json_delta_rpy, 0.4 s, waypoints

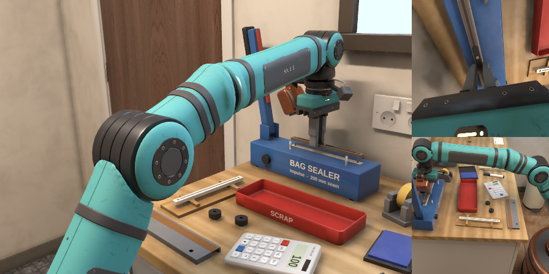R 875 374 98, 0 0 -100, -96 -28 0, 13. Base. Camera 246 -423 417, 37 88 -29, 92 -39 -4

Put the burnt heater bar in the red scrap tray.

{"arm": {"position": {"x": -54.8, "y": -40.1, "z": 40.3}, "rotation": {"roll": -0.1, "pitch": 0.0, "yaw": 1.0}, "grip": 0.08}, "base": {"forward": -0.2, "left": 0.0, "turn_left": 0.0}}
